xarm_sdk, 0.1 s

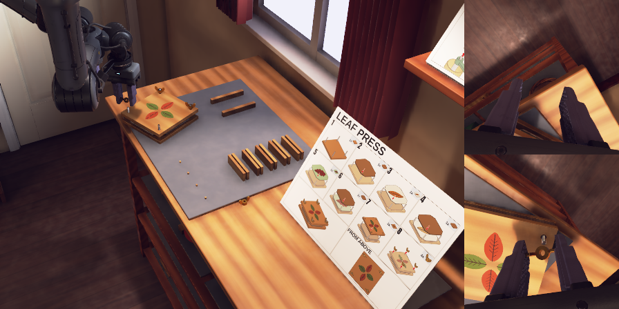R 194 33 100, 0 0 -100, -76 65 0, 32. L 117 152 109, 0 0 -100, 65 76 0, 46. Base. Camera -77 -1310 1024, 32 69 -65, 91 -42 1
right.set_servo_cartesian([193.6, 32.9, 99.5, -179.9, 0.0, -130.5])
right.set_gripper_position(292)
left.set_servo_cartesian([117.4, 151.8, 108.6, -180.0, 0.0, 139.2])
left.set_gripper_position(413)
base.move(0.0, 0.0, 0.0)

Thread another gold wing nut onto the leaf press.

right.set_servo_cartesian([197.0, 23.6, 99.5, -179.9, 0.0, -121.0])
right.set_gripper_position(0)
left.set_servo_cartesian([117.3, 151.5, 108.5, -180.0, 0.0, 139.2])
base.move(-0.1, 0.1, 0.0)
